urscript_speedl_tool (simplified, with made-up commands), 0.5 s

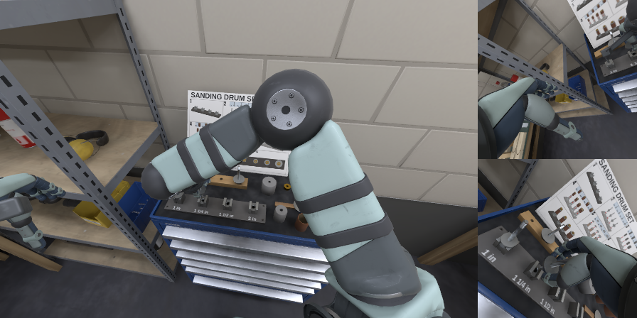R -119 456 349, 1 100 1, 15 -1 99, 30, tips 13 16 104, 20 59 105, 5 58 105, -8 36 47. L -318 276 156, 0 100 1, 39 1 -92, 81, tips 13 10 103, 18 -89 104, 3 -89 105, -11 -90 102. Base. Camera 548, 0 68 73, 100 0 0

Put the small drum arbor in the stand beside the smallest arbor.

right: speedl(in_tool([-0.002, 0.004, 0.059, 0.03, -0.01, 0.00]), a=5)
right: rq_move(205)
right: set_thumb([0.000, 0.000, 0.000])
right: set_index([0.000, 0.000, 0.000])
right: set_middle([0.000, 0.000, 0.000])
right: set_ring([0.000, 0.000, 0.000])
left: speedl(in_tool([0.000, -0.001, 0.000, 0.00, 0.00, 0.00]), a=5)
left: rq_move(0)
left: set_thumb([0.000, 0.000, 0.000])
left: set_index([0.000, 0.000, 0.000])
left: set_middle([0.000, 0.000, 0.000])
left: set_ring([0.000, 0.000, 0.000])
set_base([0.000, 0.000, 0.000])
